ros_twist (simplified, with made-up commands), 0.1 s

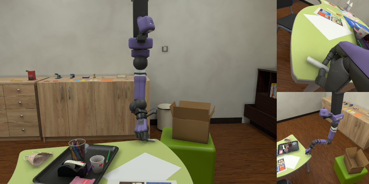R 510 12 657, 11 23 -97, 96 -26 5, 0, tips 18 36 103, 19 58 104, 6 34 82, -8 30 74, -17 31 66. Base. Camera 1642 -82 1187, -98 4 -20, 4 100 -1

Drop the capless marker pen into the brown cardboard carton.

twist: {linear: {x: 0.010, y: 0.003, z: 0.041}, angular: {x: 0.01, y: -0.26, z: 0.00}}
gripper: {position: 0.000}
thumb: {thumb_x: 0.000, thumb_y: -0.012, thumb_z: 0.005}
index: {index_x: -0.001, index_y: 0.010, index_z: 0.001}
middle: {middle_x: 0.000, middle_y: 0.006, middle_z: -0.010}
ring: {ring_x: 0.000, ring_y: 0.000, ring_z: 0.000}
little: {little_x: -0.004, little_y: -0.013, little_z: -0.011}
cmd_vel: {linear: {x: 0.000, y: 0.000}, angular: {z: 0.00}}
